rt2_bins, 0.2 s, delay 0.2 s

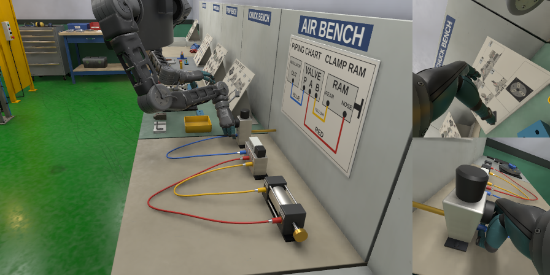R 413 13 885, 27 11 -96, 36 -93 -1, 4, tips 16 33 107, 18 58 110, 6 45 63, -10 43 56. L 171 260 1023, 25 66 -71, -75 -34 -57, 96, tips 15 12 123, 21 -106 124, 4 -106 125, -13 -107 122. Base. Camera 710 -1111 1445, -32 84 -44, 93 36 1

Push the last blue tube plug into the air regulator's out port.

0 128 128 128 128 128 128 147 127 116 136 126 141 134 128 127 131 128 126 130 128 128 128 128 128 128 0 128 128 128 128 128 128 128 128 128 128 128 128 128 128 128
